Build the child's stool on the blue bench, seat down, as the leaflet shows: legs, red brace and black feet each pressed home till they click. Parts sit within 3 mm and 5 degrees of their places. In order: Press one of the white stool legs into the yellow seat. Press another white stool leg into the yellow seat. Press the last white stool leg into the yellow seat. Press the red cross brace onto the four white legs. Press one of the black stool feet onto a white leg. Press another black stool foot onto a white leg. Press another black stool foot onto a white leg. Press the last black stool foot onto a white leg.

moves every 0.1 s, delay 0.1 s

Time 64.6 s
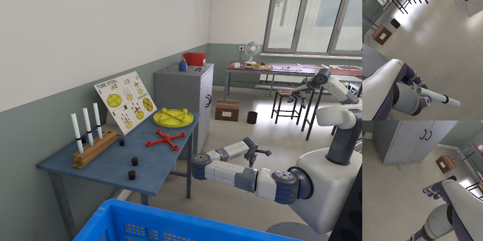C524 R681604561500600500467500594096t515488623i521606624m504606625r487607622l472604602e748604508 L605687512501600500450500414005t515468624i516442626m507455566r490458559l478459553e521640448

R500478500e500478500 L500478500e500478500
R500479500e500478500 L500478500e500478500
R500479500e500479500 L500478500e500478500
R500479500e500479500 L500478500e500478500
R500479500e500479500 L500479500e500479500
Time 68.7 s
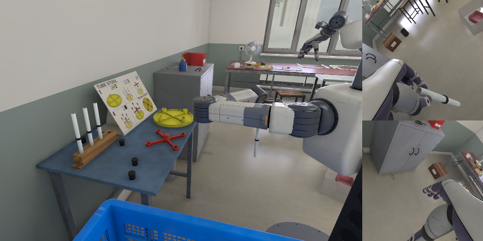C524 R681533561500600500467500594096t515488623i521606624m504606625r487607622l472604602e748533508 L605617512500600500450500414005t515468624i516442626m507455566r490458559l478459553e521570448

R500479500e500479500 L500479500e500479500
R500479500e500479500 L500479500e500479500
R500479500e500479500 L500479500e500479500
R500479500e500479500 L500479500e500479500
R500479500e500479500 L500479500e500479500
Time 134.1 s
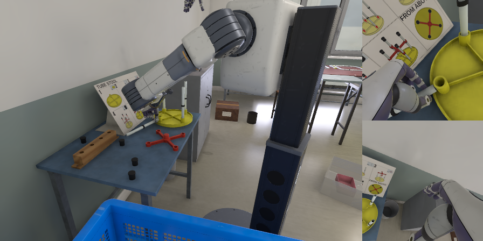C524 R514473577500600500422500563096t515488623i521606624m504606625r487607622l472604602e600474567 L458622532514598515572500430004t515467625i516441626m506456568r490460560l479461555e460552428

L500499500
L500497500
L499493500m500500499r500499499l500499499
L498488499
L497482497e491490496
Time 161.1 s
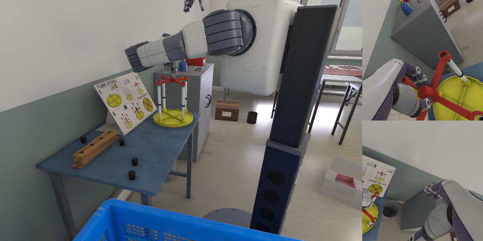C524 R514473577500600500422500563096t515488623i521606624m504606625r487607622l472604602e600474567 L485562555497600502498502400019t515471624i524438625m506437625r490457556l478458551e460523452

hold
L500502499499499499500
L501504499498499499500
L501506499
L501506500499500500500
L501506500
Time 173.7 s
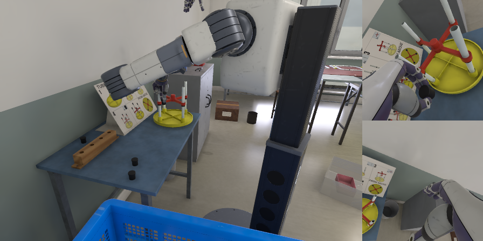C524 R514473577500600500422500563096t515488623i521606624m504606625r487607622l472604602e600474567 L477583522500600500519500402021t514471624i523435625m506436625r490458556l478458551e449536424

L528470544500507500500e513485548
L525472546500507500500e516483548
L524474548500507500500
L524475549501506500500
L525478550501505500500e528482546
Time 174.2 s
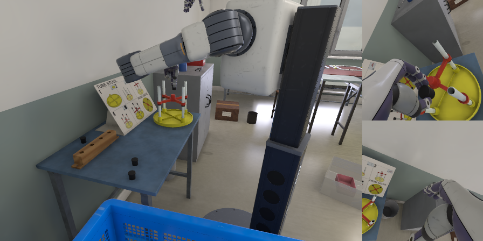C524 R514473577500600500422500563096t515488623i521606624m504606625r487607622l472604602e600474567 L490568544500600499507499400021t514471624i523435625m506436625r490458556l478458551e458528448

L527482549501505500500e528471545
L526490544e528467541
L523496538501502500500e528475534
L517501528e525490524
L511504518e518498515
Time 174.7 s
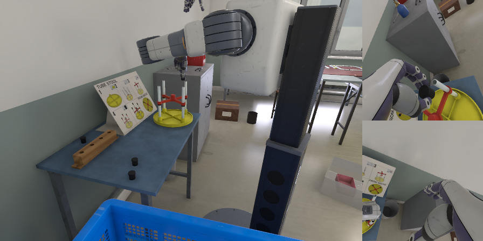C524 R515473578500600500422500563096t515488623i521606624m504606625r487607622l472604602e600474567 L503563566500600500501500400021t514471624i523435625m506436625r490458556l478458551e472516466

L505503509
hold
hold
hold
L500501500
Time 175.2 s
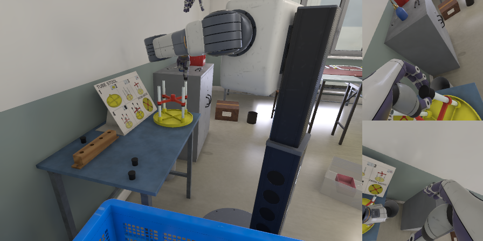C524 R514473577500600500422500563096t515488623i521606624m504606625r487607622l472604602e600474567 L505563570501600500501500400021t514471624i523435625m506436625r490458556l478458551e474516468

L500503500
L500505500
L500506500
L500506500
L500506500i498514495m500513495r500499500
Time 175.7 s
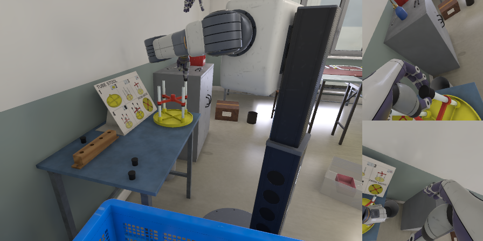C524 R514473578500600500422500563096t515488623i521606624m504606625r487607622l472604602e600474567 L505566570501600500501500400021t514471624i523435625m506436625r490458556l478458551e475518468

L500507500
L500507500
L500507500
L500506500
L500506500
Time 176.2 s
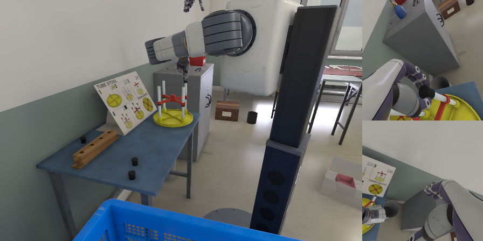C524 R514473578500600500422500563096t515488623i521606624m504606625r487607622l472604602e600474567 L505569570501600500501500400021t514471624i523435625m506435625r490457556l478458551e475519467

L500506500
L500506500
L500506500
L500506500
L500508499
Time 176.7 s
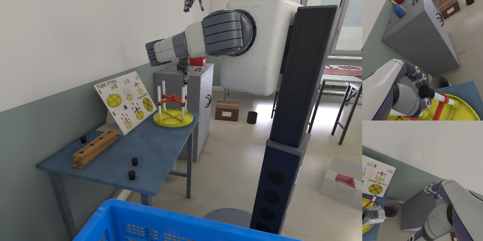C524 R514473577500600500422500563096t515488623i521606624m504606625r487607622l472604602e600474567 L505571570501600501501501400020t514471624i523435625m506436625r490457556l478458551e475521467

L500509500
L500508500t503476491i498514495m500512496
L500509500
L500511500
L500514500
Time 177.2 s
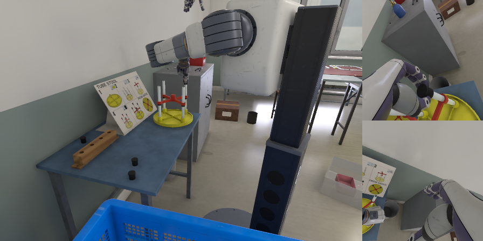C524 R515473577500600500422500563096t515488623i521606624m504606625r487607622l472604602e600474567 L505573570500600502501502400016t513468623i523437624m506438625r490457556l478458551e476522467

L500515500
L499501502500500500500t504475490i499511497m499513494
L499501501499500500500
hold
Lm500511495
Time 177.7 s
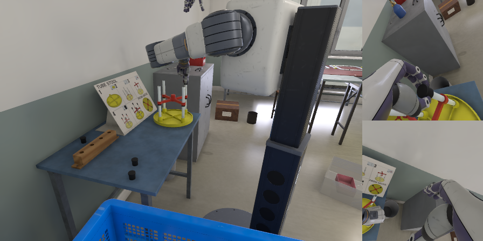C524 R514473578500600500422500563096t515488623i521606624m504606625r487607622l472604602e600474567 L505573570500600502501502400015t514469623i524438624m505439624r490457556l478458551e475522467

hold
hold
L500501499498500500500t503478492i498510497m500510496
L500500499t501491498i499504499m500504499
L500498500t500501500i500499500m500499500
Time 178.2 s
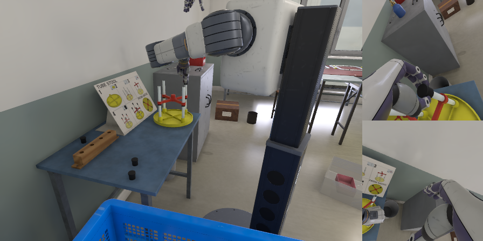C524 R514473578500600500422500563096t515488623i521606624m504606625r487607622l472604602e600474567 L505573570500600501501501400016t514469623i524437624m506438625r490457556l478458551e476522467

L500495500t500503500i500497500m500497500
L500488499t500504500i500496500m500496500
L499480498t500510500i500490500m500490500r500501502l500501503
L494475490500498500500t501510500i499489500m500489500r500502506e485484492
L487476478500496500500t501507500i499493500m500493500r500501505l501502506e473477484
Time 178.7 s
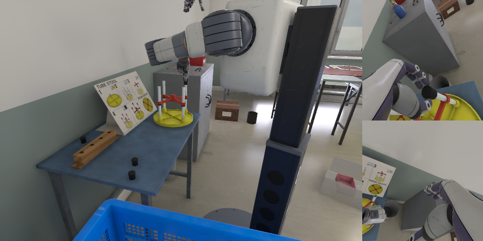C524 R514473578500600500422500563096t515488623i521606624m504606625r487607622l472604602e600474567 L504566568500600500502500400037t514479624i524427625m506427625r490458559l478459553e473518467

L480482463500494500500t501502500i500499500
L476491453499493500500m500501500r500500502l500500503
L474502448499492500500r500500502l500500502
L476509447499492500500t500500501r500500502
L479517448499492500500r500500502
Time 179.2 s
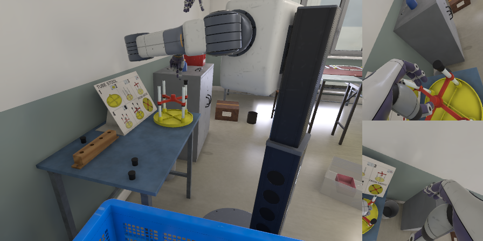C524 R514473577500600500422500563096t515488623i521606624m504606625r487607622l472604602e600474567 L493563546500600500514500401040t515481624i524426625m506426625r490459563l478461558e455515449

L480521449499492500500l501500501
L481525449499492500500
L481526449499492500500r500501501
L481526450499492500500l500500501
L481525450499491500500r500501501e487511453
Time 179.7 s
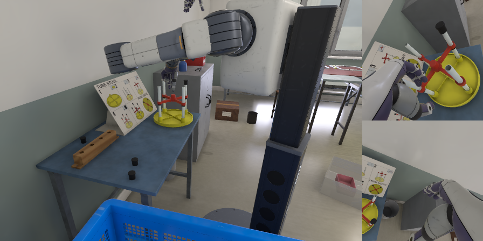C524 R514473577500600500422500563096t515488623i521606624m504606625r487607622l472604602e600474567 L483574521500600500527500404040t515481625i524426625m506426625r490459565l479461559e446523427

L480524450499491500500e490510452
L480523449499491500500e492508450
L480523449499492500500e495508449
L480522449500492500500e498506448
L480523450500492500500e501505447
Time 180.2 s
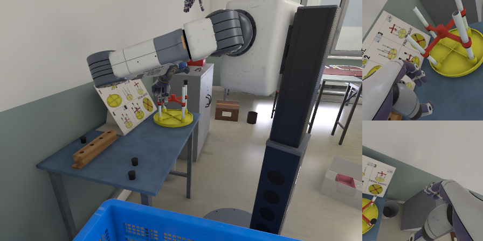C524 R514473577500600500422500563096t515488623i521606624m504606625r487607622l472604602e600474567 L473585496500600499541500409040t515481625i524426625m506426625r490460566l478461560e442527402

L480523450499492500500e503502447
L480523449499492500500e507501448
L480523449499492500500e509498448
L481523450500493500500e512496451
L481524450500494500500e513492452
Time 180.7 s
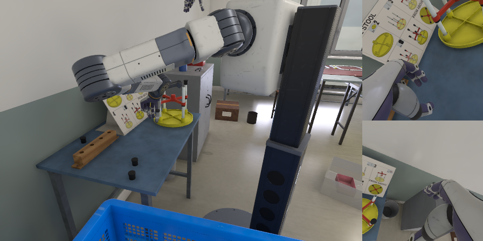C524 R514473577500600500422500563096t515488623i521606624m504606625r487607622l472604602e600474567 L464597471500600499553499415040t515481625i524426625m506426625r490460566l478461560e446527376

L480524449500494500500
L480523450499494500500
L480523450499495500500
L480523451500496500500
L482521455500497500500
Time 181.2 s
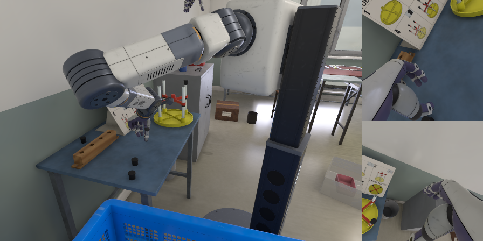C524 R514473578500600500422500563096t515488623i521606624m504606625r487607622l472604602e600474567 L454608446500600498561499420040t515481625i524426625m506426625r490460566l478461560e454522354

L485518461
L489513472
L492509482
L496504491
hold
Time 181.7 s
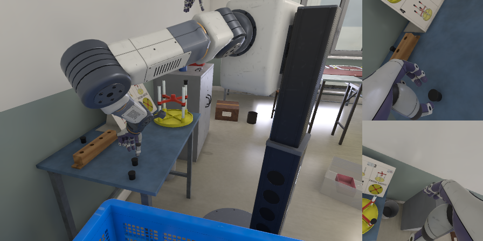C524 R514473577500600500422500563096t515488623i521606624m504606625r487607622l472604602e600474567 L449614433500600498562499421040t515481625i524426625m506426625r490460566l478461560e458518347

hold
L500500501
hold
hold
L500514502t500494500i500504501m500504501
L500526504
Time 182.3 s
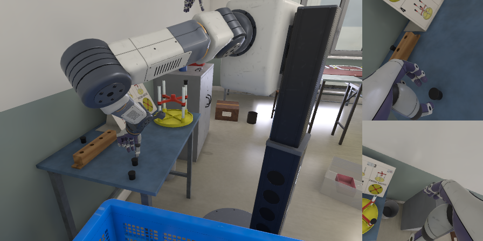C524 R514473578500600500422500563096t515488623i521606624m504606625r487607622l472604602e600474567 L449615434500600498562499421040t515481625i524426625m506426625r490460566l478461560e458519348

L500527503t500494500i500504500m500505500
L499518501t500495500i500506500m500506500
L500510500t500495500i500506500m500506500e497503505
L501505500t500495500i500505500m500506500
Lt500499499i499502499m500501499
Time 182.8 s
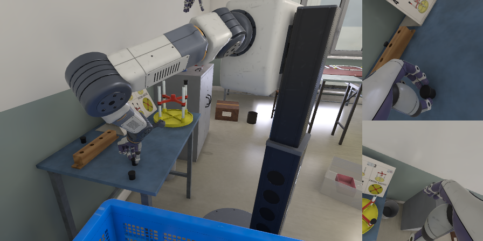C524 R514473577500600500422500563096t515488623i521606624m504606625r487607622l472604602e600474567 L448624434500600498562499421024t515473625i524433626m506434626r490460566l478461560e457524351

Lt501488497i499505499m500505498r500500499l500500499
Lt502478493i498510497m500509496r500500497l501500497
Lt503471489i498514495m500513494
Li498514495r500500497
L500498500i498515495m500514494r500500497l501500498
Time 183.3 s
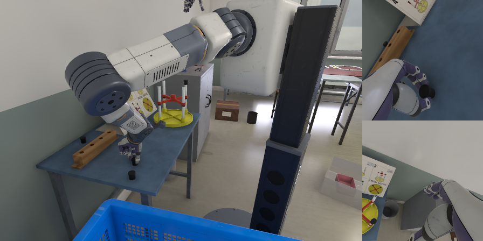C524 R514473577500600500422500563096t515488623i521606624m504606625r487607622l472604602e600474567 L449625434500600498562499421019t515469624i524435625m506436624r490460563l479461557e457524351

L500494500l501500498
L499488500m499513495r500500497l500500498
L500483500r500499497l500500498
L500481500
L500486500r500499498l500499498
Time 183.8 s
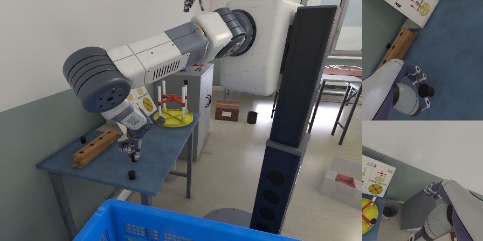C524 R514473577500600500422500563096t515488623i521606624m504606625r487607622l472604602e600474567 L449619434500600498562499421019t515469624i524435625m505436625r490459559l479461554e457520349

hold
hold
Lr500499498l500499498
hold
L500498505
L500494514r499498499l500499500
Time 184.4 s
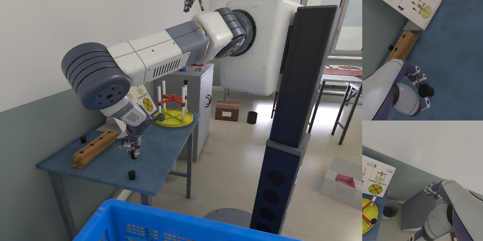C524 R514473577500600500422500563096t515488623i521606624m504606625r487607622l472604602e600474567 L449617435500600498562499421019t515469624i524435625m505436625r490458556l478459551e457520349

L501488526
L501483537500501500500
L501479545500503500500
L501477550500503500500
L501476552500503500500e481505538
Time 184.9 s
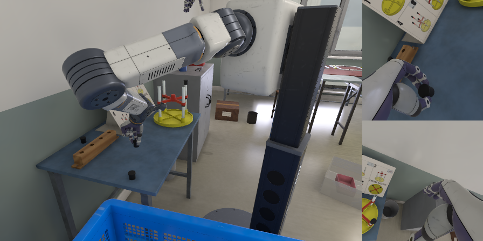C524 R514473577500600500422500563096t515488623i521606624m504606625r487607622l472604602e600474567 L449609453500600498560499420019t515469624i524435625m505436625r490457556l478458551e451524360

L501476552500504500500
L500475553500505500500
L500475553500504500500
L501476553501504500500
L501475553501505500500e489496547
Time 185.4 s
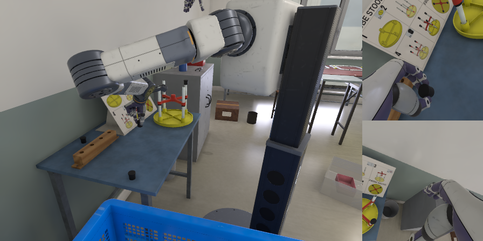C524 R514473578500600500422500563096t515488623i521606624m504606625r487607622l472604602e600474567 L449596479500600499554499416019t515469624i524435625m505436625r490457556l478458551e443525381

L501476553501505500500e491493548
L500475553500505500500
L501476553500505500500
L501476552501505500500
L502476553501505500500
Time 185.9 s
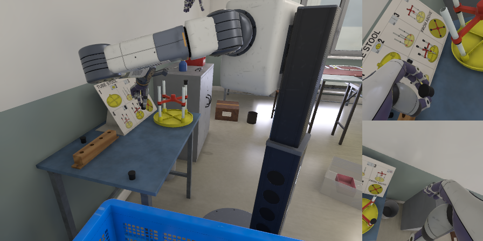C524 R514473578500600500422500563096t515488623i521606624m504606625r487607622l472604602e600474567 L450584506500600499546499411019t515469624i524435625m505436625r490457556l478458551e441521404

L502475552501505501500e503487546
L503475553500505501500
L504476553500505500500
L506477553501504500500
L508478553501504500500
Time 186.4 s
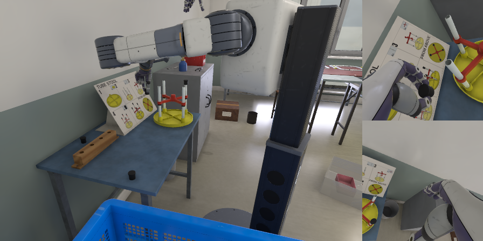C524 R514473578500600500422500563096t515488623i521606624m504606625r487607622l472604602e600474567 L451573532500600499539499408019t515469624i524435625m505436625r490457556l478458551e444516428

L512480553501504500500
L517482553501504500500e524489548
L522485552501503501500
L525488551501503501500
L526493547
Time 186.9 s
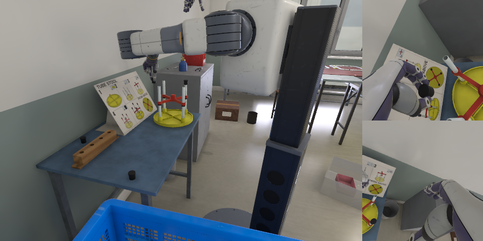C524 R514473578500600500422500563096t515488623i521606624m504606625r487607622l472604602e600474567 L460564558500600500533500405019t515469624i524435625m505436625r490457556l478458551e457512452

L525498541500501500500
L521502532
L515503522
L509502513
L503501505
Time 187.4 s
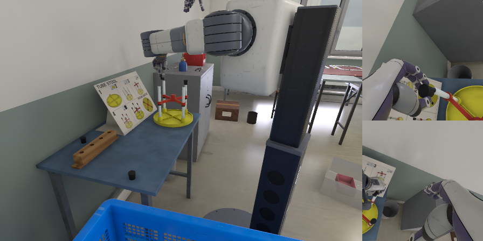C524 R515473578500600500422500563096t515488623i521606624m504606625r487607622l472604602e600474567 L470564573500600499532499405019t515469624i524435625m505436625r490457556l478458551e472512467

hold
hold
hold
hold
L501502500t504474490i497515495m500512495
L503504500
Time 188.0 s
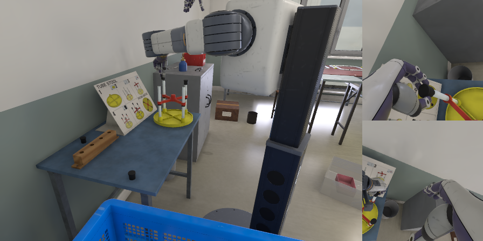C524 R514473578500600500422500563096t515488623i521606624m504606625r487607622l472604602e600474567 L470564573500600500532500405019t515469624i524435625m505436625r490457556l478458551e472512467

L503505500
L502506500
L500506500
L500507500
L500506500
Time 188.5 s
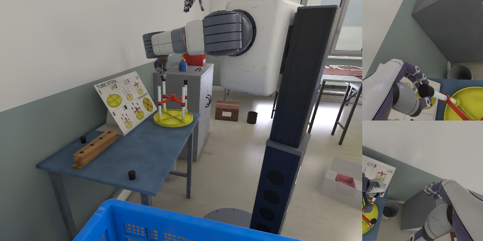C524 R514473578500600500422500563096t515488623i521606624m504606625r487607622l472604602e600474567 L470567573500600500532500405019t515469624i524435625m505436625r490457556l478458551e473514467

L500506500
L500506500
L500507500
L500506500
L500506500
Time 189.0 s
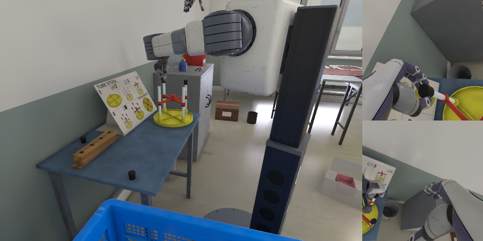C524 R514473577500600500422500563096t515488623i521606624m504606625r487607622l472604602e600474567 L470570573500600500532500405019t515469624i524435625m505436625r490457556l478458551e473515467

L500508500e501500500
L500510500
L500511500
L500508499t502476491m500510497
L500510499
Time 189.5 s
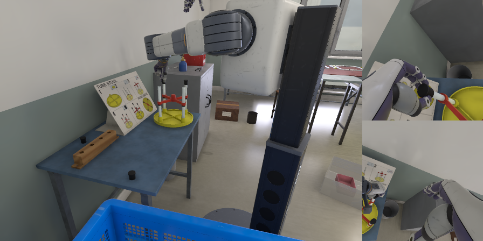C524 R514473577500600500422500563096t515488623i521606624m504606625r487607622l472604602e600474567 L470572573500600500532500405016t515468623i523436625m505438624r490457556l478458551e474516467

L500513500
L500515500
L500516499
L499501502500500500500t503475490i499513496m500511495
L499501502
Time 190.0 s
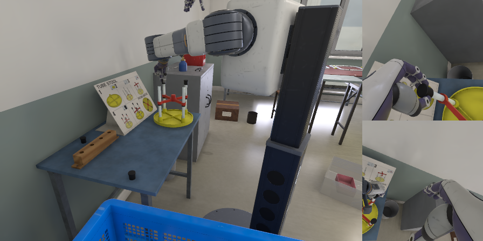C524 R515473577500600500422500563096t515488623i521606624m504606625r487607622l472604602e600474567 L470573573499600501532502405016t514468623i523436624m505438624r490457556l478458551e474516467

hold
hold
hold
hold
L500501500t503480493i497510498m500509497
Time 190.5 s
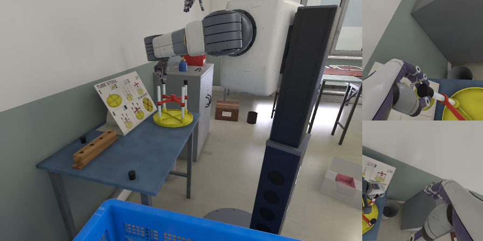C524 R515473577500600500422500563096t515488623i521606624m504606625r487607622l472604602e600474567 L470573574499600502532502405016t515468623i525437624m506438624r490457556l478458551e474516467

L500500500t501492498i499504499m500503499
L500498500t500501500i500499500m500499500
L500496500t500503500i501498500m500497500
L499489500t500504500i500496500m500496500
L498481498t500510500i500490500m500490500r500501502l500500502
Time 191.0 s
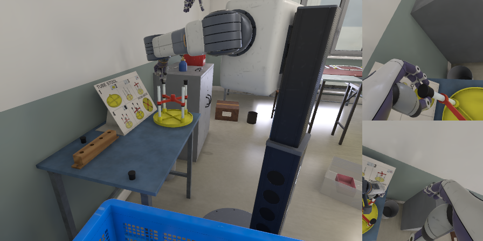C524 R514473578500600500422500563096t515488623i521606624m504606625r487607622l472604602e600474567 L470571574499600501532501405024t515472624i525433625m506434625r490457556l478458551e473515467

L490477489500498500500t500511500i499489500m501489500r500502506l501502505
L481481478500497500500t500508500i499494500m501493500r500502504l501503505
L471488466501495501500t500502500i499500500m501499500r500502506l501502505e462490466
L466494458501495501500r500501505l500500502
L465501454501494501500l500500502
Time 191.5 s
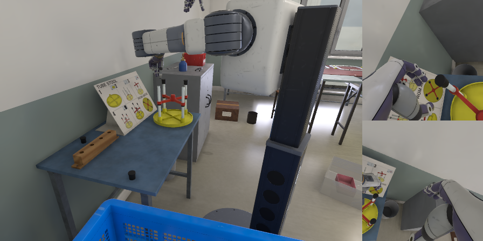C524 R514473578500600500422500563096t515488623i521606624m504606625r487607622l472604602e600474567 L460563562498600503537503407041t515481624i524426625m507426625r490460563l478461557e459511455

L468506453501494500500l500500502
L471511453501494500500r500500501
L473514452501494501500l501500501e475505453
L474517452501493501500e479505453
L475519451501493501500e483508455
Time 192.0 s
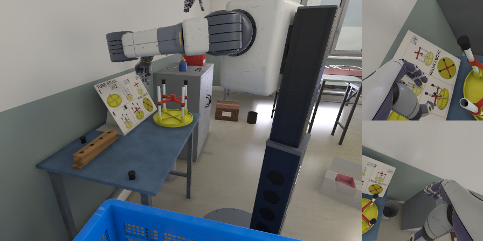C524 R514473578500600500422500563096t515488623i521606624m504606625r487607622l472604602e600474567 L445568538496600505547506412040t515481624i524426625m507426625r490460566l479461559e445513432

L476519451501493501500e486510454
L476519451501493501500e489510454
L475518452502492501500e491506454
L474518452502492501500e494505454
L473518452501492501500
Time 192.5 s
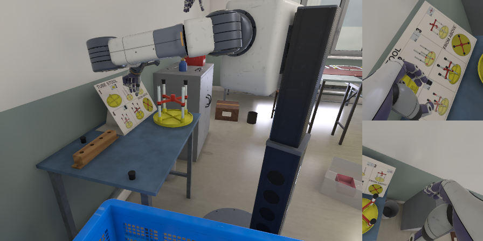C524 R514473578500600500422500563096t515488623i521606624m504606625r487607622l472604602e600474567 L433577514493599507558510419040t515481624i524426625m507426625r490460566l479461559e440517409

L472518453501493501500
L470519457501493501500
L467521459501493501500
L464524462502493501500
L462526466502493501500e504506477
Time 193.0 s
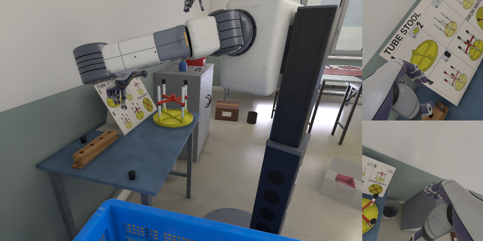C524 R514473577500600500422500563096t515488623i521606624m504606625r487607622l472604602e600474567 L417587493491599509567513427040t515481624i524426625m507426625r490460566l479461559e441521390

L460528472501493501500e503505487
L458529477501494501500
L455530484501494501500
L453532488501495501500
L454531494501496501500
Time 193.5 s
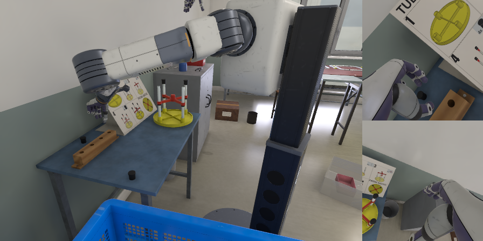C524 R514473577500600500422500563096t515488623i521606624m504606625r487607622l472604602e600474567 L396602482489599510574515435040t515481624i524426625m507426625r490460566l479461559e442526388

L454532495501496501500
L458529497
L463525498e502507533
L473517499e501503529
L482510500e501502522
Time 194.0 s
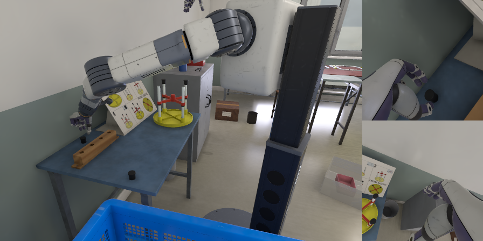C524 R514473578500600500422500563096t515488623i521606624m504606625r487607622l472604602e600474567 L377615480488599510576516437040t515481624i524426625m507426625r490460566l479461559e443530402

L491505500e501502511
L496502500500500501500e501501505
hold
hold
hold
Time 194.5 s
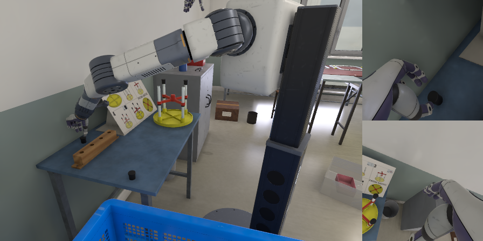C524 R514473577500600500422500563096t515488623i521606624m504606625r487607622l472604602e600473567 L374616480487599510576517437040t515481624i524426625m507426625r490460566l479461559e444531405

L500511500t500496500i500504500m500504500
L500521500
L501524500t500496500i500504500
L500517500t500497500i500504500m500504500
L499509500t500497500i500504500
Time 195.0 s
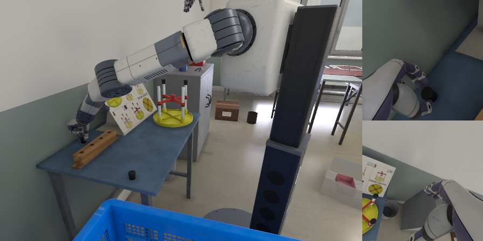C524 R514473578500600500422500563096t515488623i521606624m504606625r487607622l472604602e600474567 L374624480487599510576516437031t515477624i524431625m507430625r490460566l479461559e446535410

L499504500t500497500i500504500m500504500
Lt500497500i500504500m500504500
Lt500497500i500504500
Lt500497500i500504500m500504500
Lt500501500i500499500
Lt501495499i499502499m500501500
